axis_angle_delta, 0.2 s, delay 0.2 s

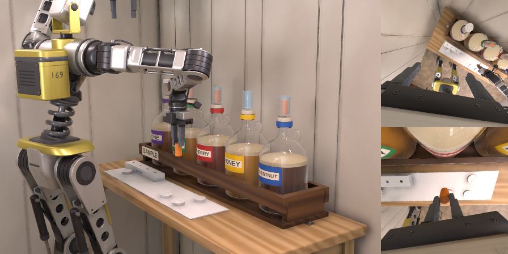R 305 -279 197, 0 1 -100, -10 -100 -1, 23. L 427 123 670, 0 0 -100, 0 -100 0, 110. Base. Camera -1051 -1481 589, 75 63 -18, 64 -77 -1

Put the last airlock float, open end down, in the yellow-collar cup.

right position: 3.2 -4.5 8.7; rotation: -0.08 -0.04 -1.00 4.5; gripper: 1.4
left position: 0.0 0.0 0.0
base: 0.0 0.0 0.0
